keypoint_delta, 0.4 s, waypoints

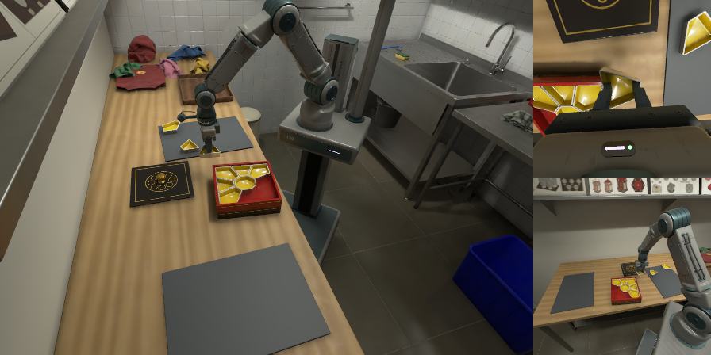R -184 683 965, 0 100 1, -28 -1 96, 37. Base. Camera 802, 4 64 76, 100 -6 0

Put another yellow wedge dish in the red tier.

R579500409500500492501501502 B500500500
